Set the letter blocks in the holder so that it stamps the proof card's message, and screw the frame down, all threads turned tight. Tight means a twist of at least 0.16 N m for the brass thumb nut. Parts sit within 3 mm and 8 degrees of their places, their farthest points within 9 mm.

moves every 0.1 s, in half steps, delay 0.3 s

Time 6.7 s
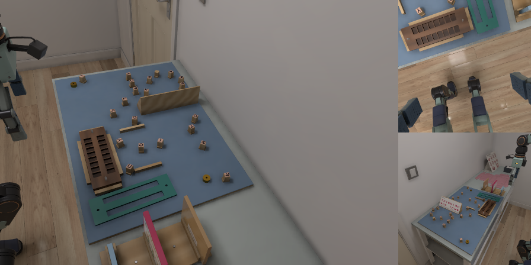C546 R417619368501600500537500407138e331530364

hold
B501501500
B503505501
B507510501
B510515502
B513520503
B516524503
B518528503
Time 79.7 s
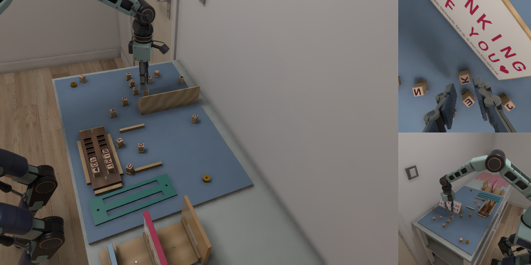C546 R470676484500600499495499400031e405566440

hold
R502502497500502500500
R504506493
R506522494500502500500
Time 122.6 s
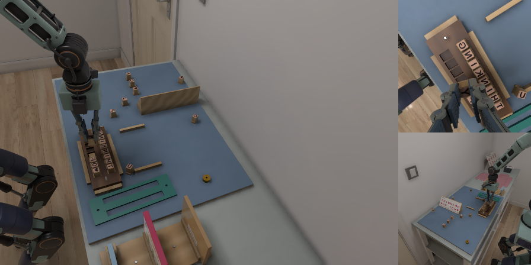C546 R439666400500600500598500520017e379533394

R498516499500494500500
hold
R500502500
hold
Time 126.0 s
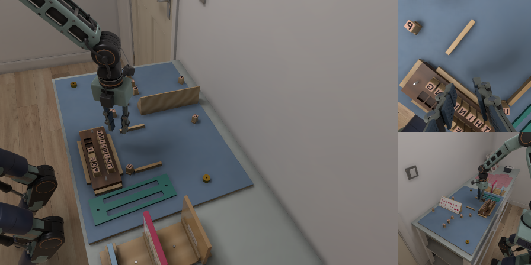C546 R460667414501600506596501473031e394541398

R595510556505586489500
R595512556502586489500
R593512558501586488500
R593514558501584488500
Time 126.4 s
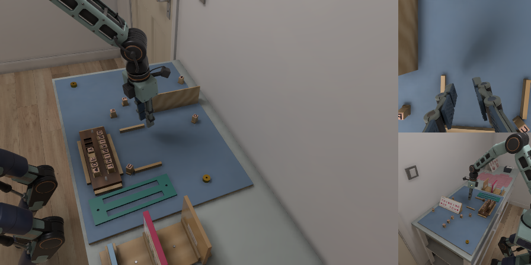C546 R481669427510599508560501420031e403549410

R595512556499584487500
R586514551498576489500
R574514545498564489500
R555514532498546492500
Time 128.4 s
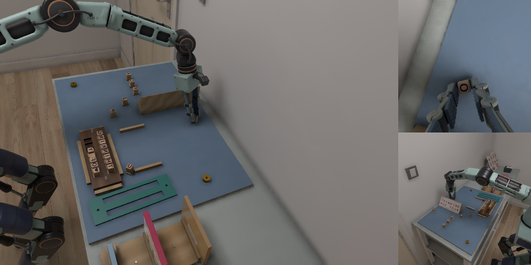C546 R520684451522597486446500416019e423594439

R498494499500500500493
R497480498500500500504
R486468493500502500500
R466462482500506500500
R442466471500512500500
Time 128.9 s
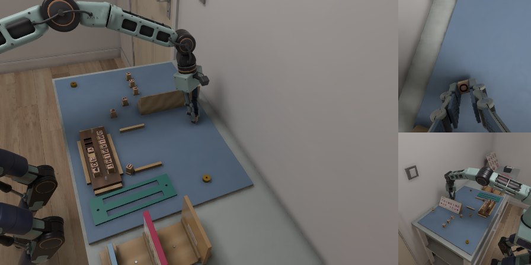C546 R520684451522597486446500416017e422593439

R420472458500516500500
R405478448499518502500
R395484444499520502500
R392488442499522502500
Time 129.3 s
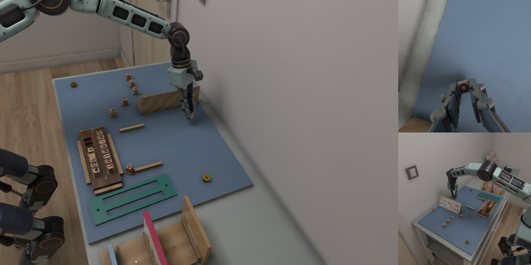C546 R512676447522597486442501418017e416580440

R390490441498522503500e432438500
R392492442498522503500
R392494442498524503500
R392492442499524502500
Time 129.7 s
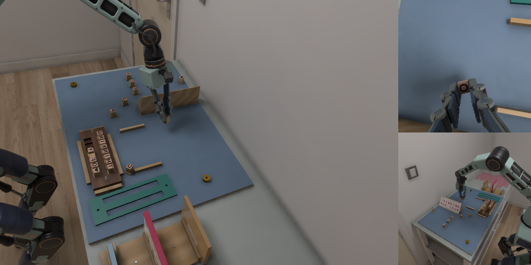C546 R490673435520596483431502428017e401561440

R390494441499522502500
R390496441498522503500
R395498441498522503500
R405500448499520502500
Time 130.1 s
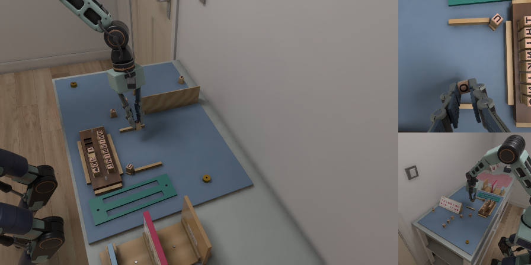C546 R467671422517597480420501440017e386549438

R420500458499516502500
R444504469499512502500
R464508478
R481508489499504502500
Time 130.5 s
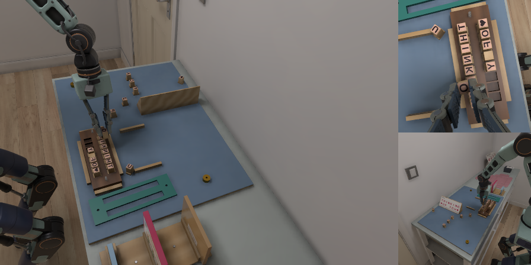C546 R444670410513597478412501453017e373540431

R493506496499502502500
hold
hold
hold
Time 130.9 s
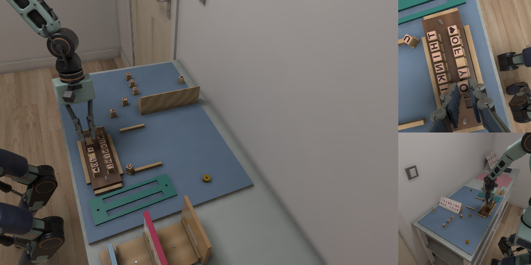C546 R435672405511597477409501458017e369538429

R500514500503502502500
R501526498505502503500
R503528499
R500524500502500501500
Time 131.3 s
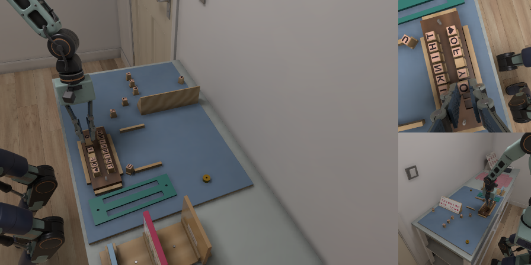C546 R435672405511597476409500458017e370538429

R500522500
R500518500
R500514500
R500512500
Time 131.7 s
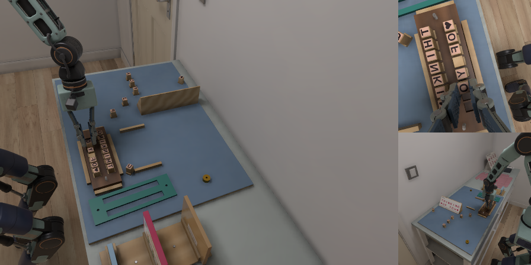C546 R435678405509597478409499459017e376541430

hold
hold
R500500500500500500510
R500500500500500500508
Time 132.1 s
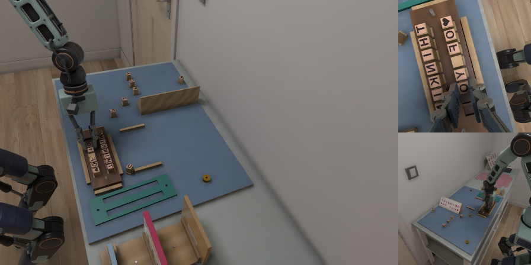C546 R435681405508597479409499459017e379542432

hold
hold
hold
R500490500
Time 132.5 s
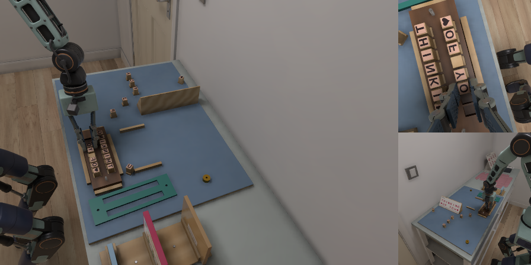C546 R435681405509597479409499459025e379542432

R500476500
R502460501
R508450498502496501500
R533452484505480503500
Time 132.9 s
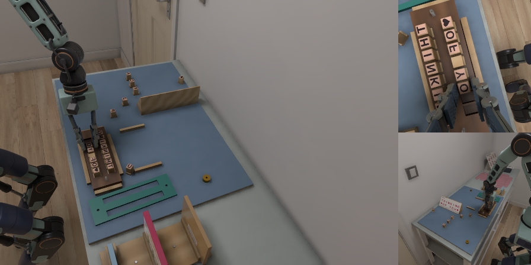C546 R435680405508597479409499459025e378542431

R557466469508464506500
R575486461512454508500e553504456
R578502459513450509500e573518463
R583512455512446511500
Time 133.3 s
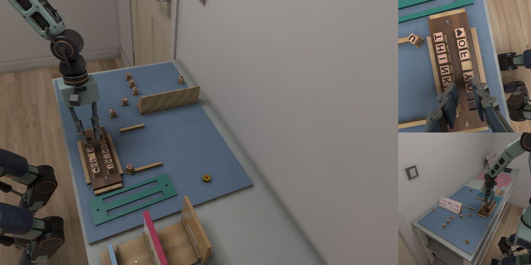C546 R440670402509598482413499450025e373537425

R583518455511444512500
R573520460509452511500
R558518467507462507500
R539516478505474503500
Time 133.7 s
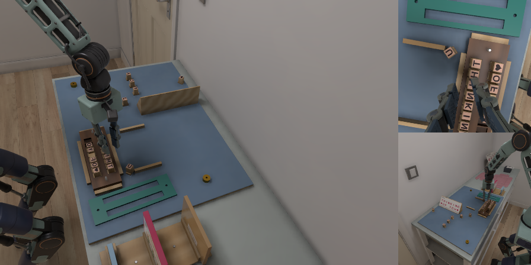C546 R457670393506600494439499421025e388540415

R522518488503486502500
R509512494
R501504498
hold
